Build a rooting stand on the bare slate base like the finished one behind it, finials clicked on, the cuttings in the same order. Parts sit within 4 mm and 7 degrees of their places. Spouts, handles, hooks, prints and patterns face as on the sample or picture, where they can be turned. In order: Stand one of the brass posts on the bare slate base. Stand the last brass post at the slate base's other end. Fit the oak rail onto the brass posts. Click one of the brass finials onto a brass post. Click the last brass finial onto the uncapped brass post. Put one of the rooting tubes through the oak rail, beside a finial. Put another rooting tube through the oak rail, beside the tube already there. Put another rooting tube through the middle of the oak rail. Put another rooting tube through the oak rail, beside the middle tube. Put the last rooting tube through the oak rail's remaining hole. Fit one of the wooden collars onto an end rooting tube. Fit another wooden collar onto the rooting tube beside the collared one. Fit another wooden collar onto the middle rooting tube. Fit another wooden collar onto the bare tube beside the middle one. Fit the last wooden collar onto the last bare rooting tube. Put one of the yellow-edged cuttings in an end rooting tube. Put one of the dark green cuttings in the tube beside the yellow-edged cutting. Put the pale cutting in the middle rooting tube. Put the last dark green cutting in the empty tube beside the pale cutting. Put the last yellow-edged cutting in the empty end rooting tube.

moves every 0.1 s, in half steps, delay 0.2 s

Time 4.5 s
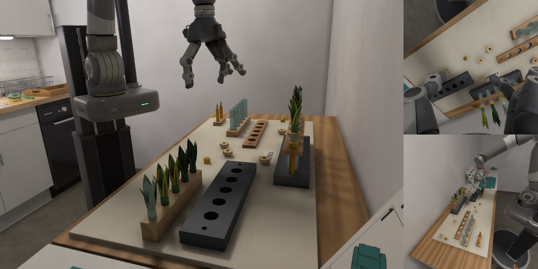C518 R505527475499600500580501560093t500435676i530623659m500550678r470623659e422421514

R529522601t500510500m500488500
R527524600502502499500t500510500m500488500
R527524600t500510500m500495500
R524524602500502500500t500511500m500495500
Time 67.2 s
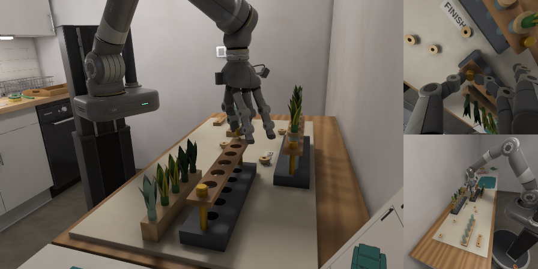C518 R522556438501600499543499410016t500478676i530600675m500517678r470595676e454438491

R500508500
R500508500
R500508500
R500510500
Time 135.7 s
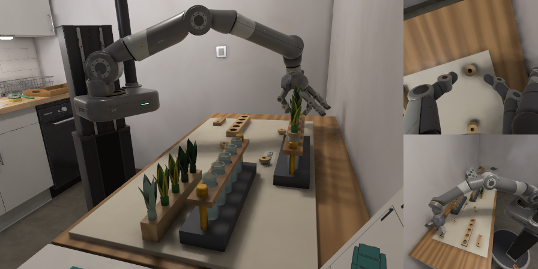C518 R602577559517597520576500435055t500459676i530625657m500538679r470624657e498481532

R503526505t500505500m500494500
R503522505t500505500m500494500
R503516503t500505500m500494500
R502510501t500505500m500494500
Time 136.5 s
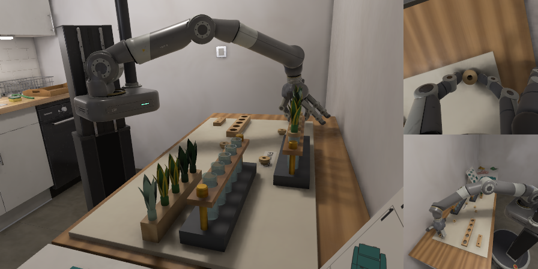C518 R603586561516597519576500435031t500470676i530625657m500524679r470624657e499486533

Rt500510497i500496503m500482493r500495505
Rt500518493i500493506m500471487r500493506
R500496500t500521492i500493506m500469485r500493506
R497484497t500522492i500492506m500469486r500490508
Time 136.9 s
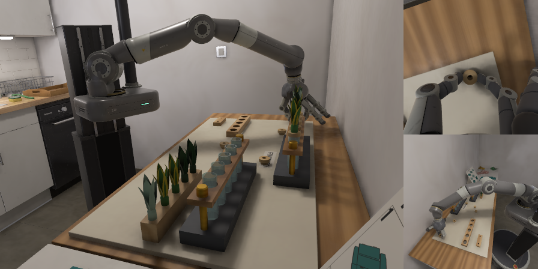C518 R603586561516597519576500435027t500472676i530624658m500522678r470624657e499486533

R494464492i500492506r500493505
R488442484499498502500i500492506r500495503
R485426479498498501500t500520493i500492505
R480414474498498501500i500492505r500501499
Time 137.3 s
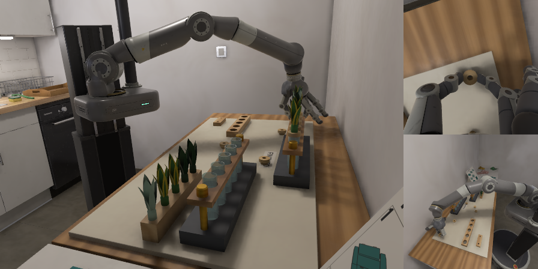C518 R602580560516597519576500435025t500473675i530613666m500521678r470609669e498481532

R473406468497496503500i500493504r500503498
R470404459497496503500i500492504
R467408452497496503500
R465414447497496503500i500494503
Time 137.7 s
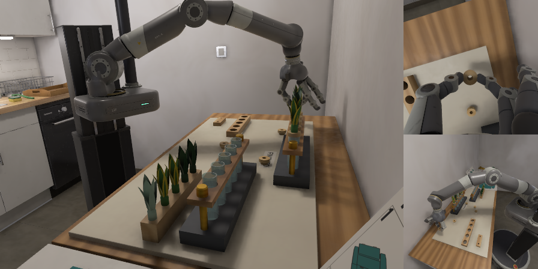C518 R597561553515597518578499437025t500473675i530604672m500521678r470603673e491467529

R460420440497498503500i500494503
R456428432495498505500
R453436427
R452446423497496503500
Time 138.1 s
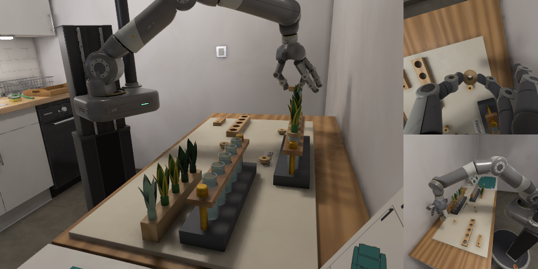C518 R589542541514598516579499439025t500473675i530597676m500521678r470604673e482453524

R448454416497496503500
R447464413497496505500
R447470411
R447474411497498503500
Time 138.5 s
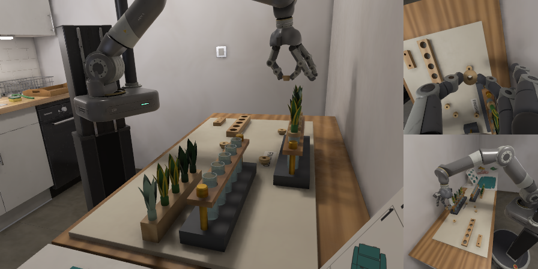C518 R578530523512598514580499441025t500473675i530595676m500521678r470604673e471444517

R446476409495496503500
R445476411495496503500
R447476411497498503500
R447476411497498503500
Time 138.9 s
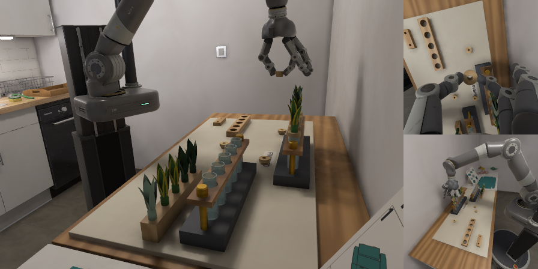C518 R565524503510599511582498443025t500473675i530595676m500521678r470604673e462437511

R445476411497496503500
R447476411497496503500
R447476411497498503500
R447476411495498503500
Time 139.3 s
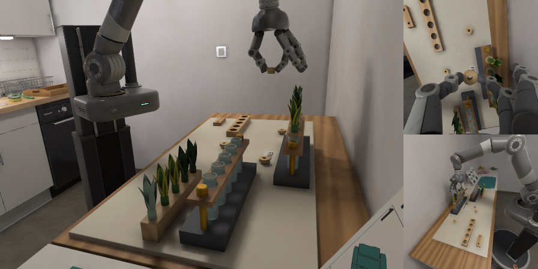C518 R553519483508599509583498445025t500473675i530595676m500521678r470604673e454433506

R447476411495496503500
R445478411
R445482411497498503500
R446494409495498503500
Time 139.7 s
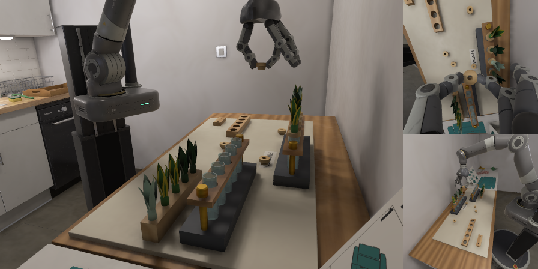C518 R542514466507600507585498447025t500473675i530595676m500521678r470604673e450431503

R447508411495496503500
R450530416
R454552423498498501500
R463574438495498503500
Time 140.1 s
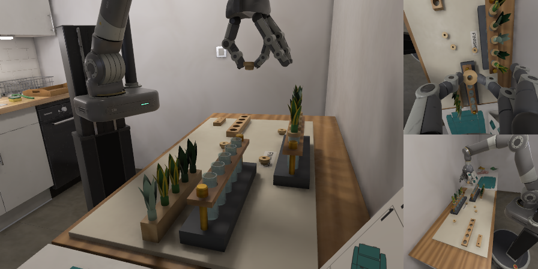C518 R529514443505600505586498449025t500473675i530595676m500521678r470604673e446432496

R471588455495498503500e515514483
R481596470496496501500
R489598480496496501500
R493586488
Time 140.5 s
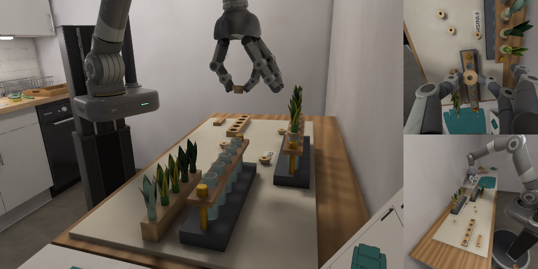C518 R521531430503600502587499451025t500473675i530595676m500521678r470604673e449435491

R497572495496498501500
R498550499
R499532502
R500518500
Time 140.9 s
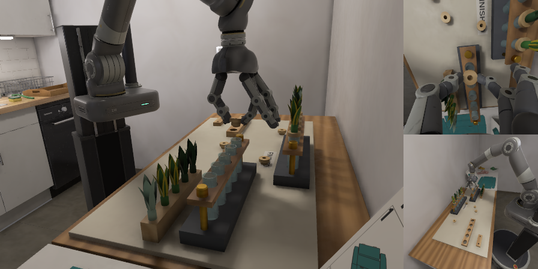C518 R519549428502600500588498452025t500473675i530595676m500521678r470604673e452438488

R500512500
hold
hold
hold
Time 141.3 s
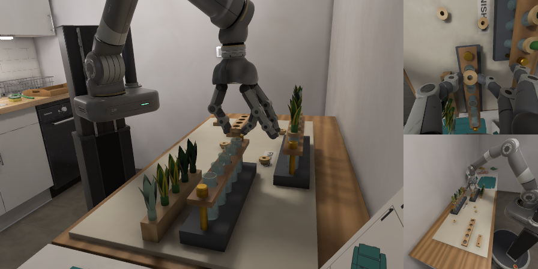C518 R519553428502600500588498452025t500473675i530595676m500521678r470604673e453439488

hold
hold
R500504500502500499500
R498510499
R499510498502502499500
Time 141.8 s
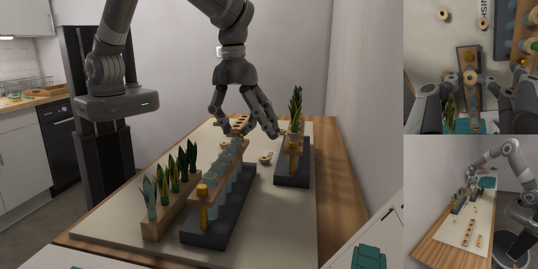C518 R519553428502600500588498453025t500473675i530595676m500521678r470604673e453439488

R500508500
R501506502502500499500
R501504502505500497500
R500504500512500493500
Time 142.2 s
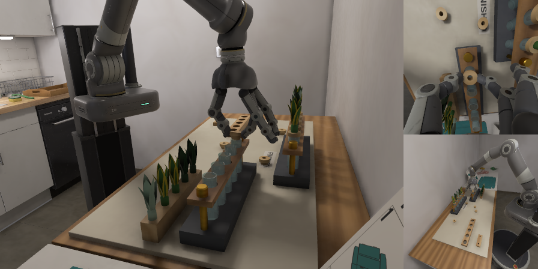C518 R519556428504600502588498452025t500473675i530595676m500521678r470604673e453440486

R497508495519498491500
R494510490522498487500
R494510490524500488500
R497504495517500492500
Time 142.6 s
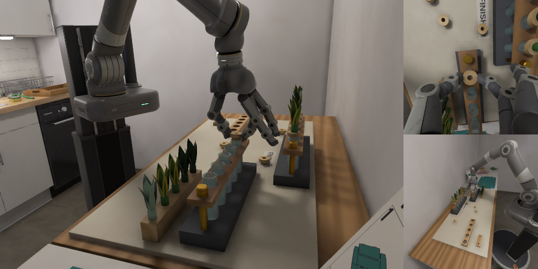C518 R519557428510598514588498452025t500473675i530595676m500521678r470604673e451442479

hold
R499500502501500498500
hold
hold
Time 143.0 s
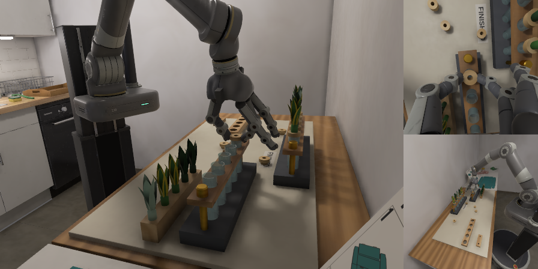C518 R519558427514597522588498452025t500473675i530595676m500521678r470604673e450444476

hold
R500498500t500518494m500473489
Rt500507498m500488496r500501499
R500498500t500499500m500501500r500501500
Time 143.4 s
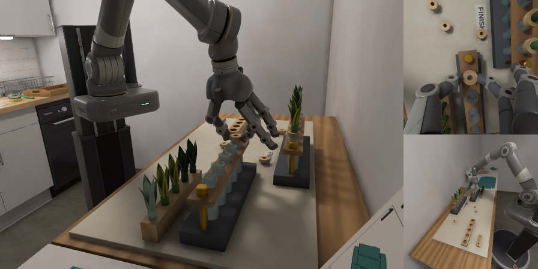C518 R519558427514597522588498452025t500473675i530595676m500521678r470604673e450444476

R500494500t500498500m500502500r500501500
R500482500t500497500m500502500
R500468500t500496500m500503500
R502448501t500489500i500512494m500512499r500508495
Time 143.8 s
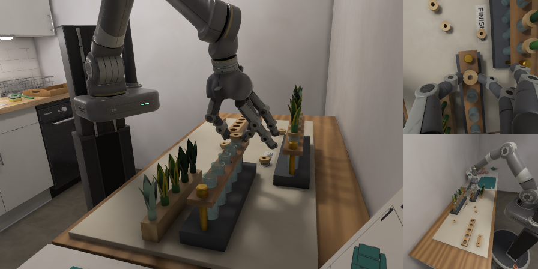C518 R519556427514597521588498452031t500471676i530595676m500524678r470605672e449443476

R501428502t500486500i500519490m500516499r500508495
R504412509t500490500i500519489m500513500r500514490
R508402515i500514491r500509493
R516402525r500507495
